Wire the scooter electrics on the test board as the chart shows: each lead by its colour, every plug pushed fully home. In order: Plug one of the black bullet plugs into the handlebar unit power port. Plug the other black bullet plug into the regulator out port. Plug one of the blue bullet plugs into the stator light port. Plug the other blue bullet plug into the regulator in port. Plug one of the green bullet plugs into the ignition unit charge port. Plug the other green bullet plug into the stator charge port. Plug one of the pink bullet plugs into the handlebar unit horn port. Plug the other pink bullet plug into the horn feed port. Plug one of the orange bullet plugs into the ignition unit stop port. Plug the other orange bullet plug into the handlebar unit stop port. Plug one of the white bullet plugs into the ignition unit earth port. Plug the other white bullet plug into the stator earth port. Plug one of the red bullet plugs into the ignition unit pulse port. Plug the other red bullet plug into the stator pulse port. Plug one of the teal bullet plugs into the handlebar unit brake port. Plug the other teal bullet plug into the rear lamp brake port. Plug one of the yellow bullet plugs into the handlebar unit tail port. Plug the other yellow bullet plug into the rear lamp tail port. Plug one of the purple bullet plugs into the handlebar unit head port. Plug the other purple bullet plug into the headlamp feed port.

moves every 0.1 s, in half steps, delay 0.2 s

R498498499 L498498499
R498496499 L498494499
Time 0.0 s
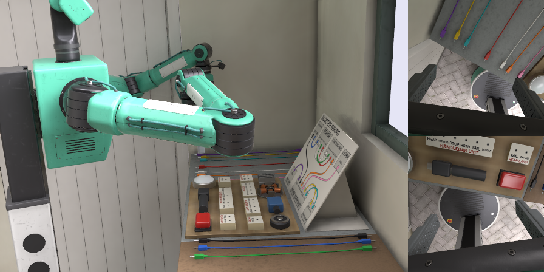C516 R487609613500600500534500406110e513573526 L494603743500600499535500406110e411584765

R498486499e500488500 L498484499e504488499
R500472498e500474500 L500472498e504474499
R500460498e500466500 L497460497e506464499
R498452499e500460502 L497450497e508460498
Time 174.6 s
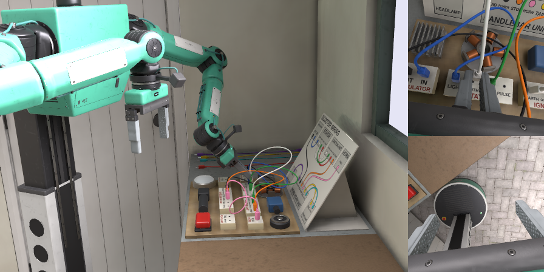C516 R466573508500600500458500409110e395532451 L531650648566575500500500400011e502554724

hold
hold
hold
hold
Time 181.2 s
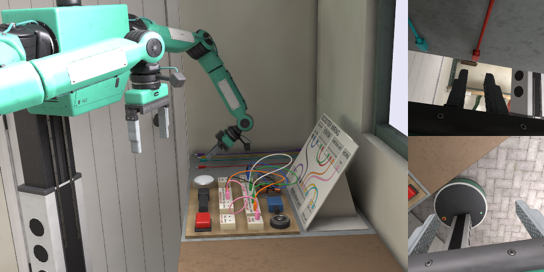C516 R466573508500600500458500409110e395532451 L492656727424565497504500400024e490539741

L487510499
L477522500500502500500
L469532502
L469536502
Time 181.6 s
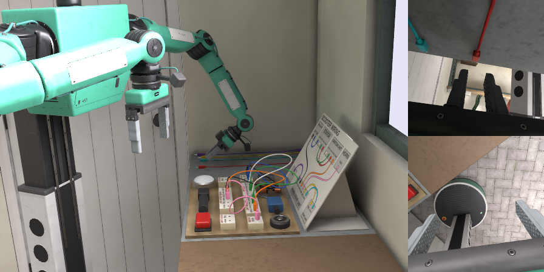C516 R466573508500600500458500409110e395532451 L491657727424565497503500400024e490540740

L477530500
L487518499
L494510500
L496506499
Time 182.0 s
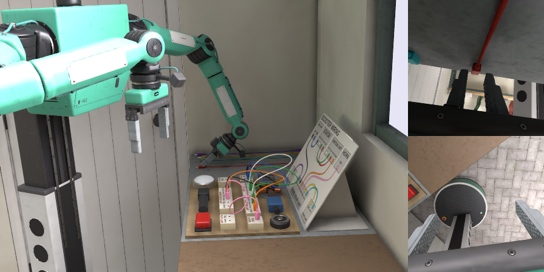C516 R466573508500600500458500409110e395532451 L486664727423564498503499400024e491543739

L498504499
L498504500
hold
hold
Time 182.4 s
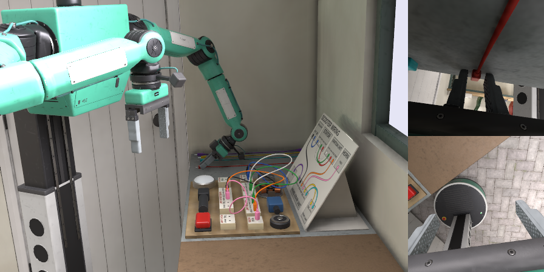C516 R466573508500600500458500409110e395532451 L485666727423564498503500400024e491545738

L498502500500500500476
hold
L498502499500500498500
hold
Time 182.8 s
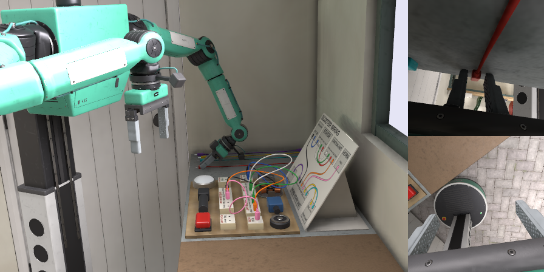C516 R466573508500600500458500409110e395532451 L486666727423564498503500400011e492545738

hold
hold
L500494500
L502484500
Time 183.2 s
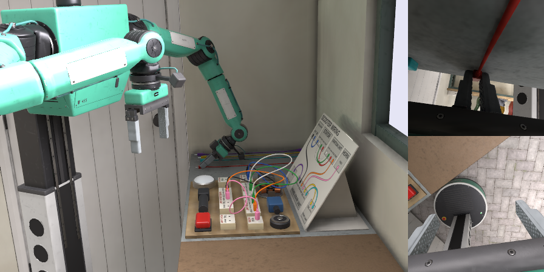C516 R466573508500600500458500409110e395532451 L486666727423564498503500400011e491545738

L499460496
L494438491
L484416485
L476400479
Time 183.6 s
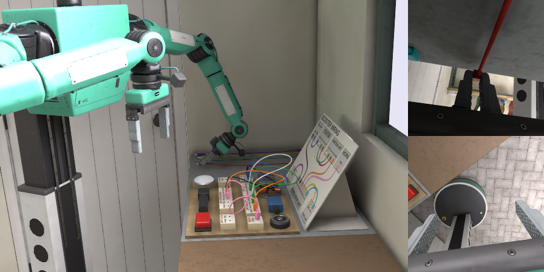C516 R467573508500600500458500409110e395532451 L486658726424565498503500400011e489539742

L467390475
L460384471
L455380468500500502500
L455380468
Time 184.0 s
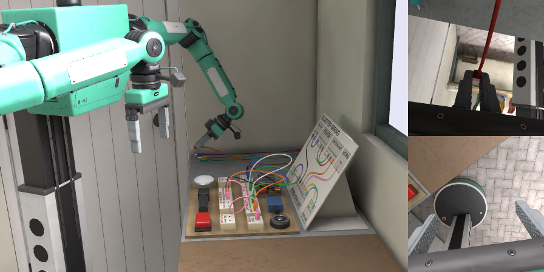C516 R466573508500600500458500409110e395532451 L480636721424565498503500400011e476524751

L459384467500500500500e424450527
L465392461499500496500e423458523
L481414449499500490500e446474514
L500438436500500484500e469488508
